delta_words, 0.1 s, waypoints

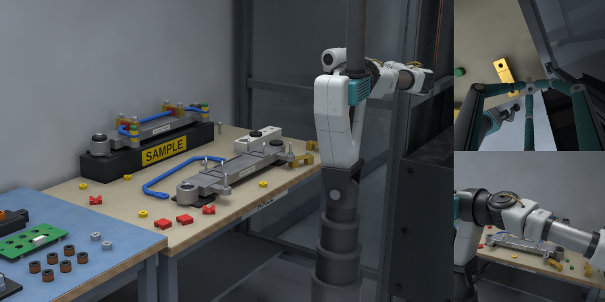R 422 738 2486, 0 100 0, 100 0 2, 18, tips 0 -13 198, 14 9 199, -14 8 199. Base. Camera 1648, 0 32 95, 100 0 0

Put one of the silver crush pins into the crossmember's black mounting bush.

R left 48 up 56 near 26 tipaway 0 open 5t500523491i465481482m535482482 B500500500
